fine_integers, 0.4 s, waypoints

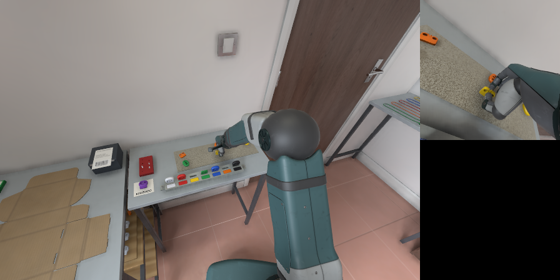R 618 209 20, -1 3 -100, 96 29 0, 0, tips 18 36 106, 19 53 108, 7 45 64. Base. Head 7 44. Camera 22 183 683, 71 9 -69, 12 -99 0
61772,20926,1988,-18621,-24997,-285,0,1752,3598,10613,1905,5275,10798,668,4494,6432,0,0,0,1245,7669

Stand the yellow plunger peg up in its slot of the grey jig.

55057,25501,4598,-17883,-25193,-1161,39,1831,4093,10411,1990,4851,10558,669,4450,6308,1,1,0,1250,7670
